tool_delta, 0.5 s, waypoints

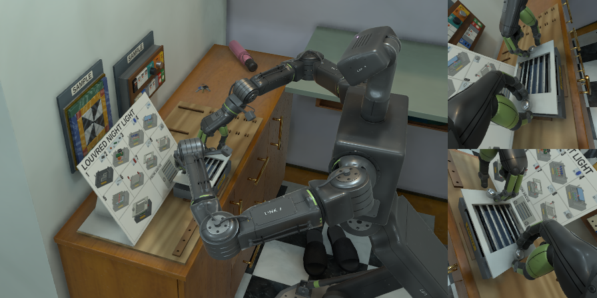R -20 1085 1431, -4 100 -1, -95 -4 -31, 29, tips 15 25 124, 24 69 125, 6 69 125, -10 41 63, -22 40 57. L -77 1083 1278, -1 100 4, 15 4 -99, 29, tips 15 -25 124, 24 -69 125, 7 -69 125, -10 -41 61, -21 -39 57. Base. Camera 1181, 1 61 80, 100 -2 0

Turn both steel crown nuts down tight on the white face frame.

R498501500500504407499t500500500i500500500m500499500r500499503l501500501 L501499500500496406501t500500500i500500500m500500500r500500504l500500502 B500500500
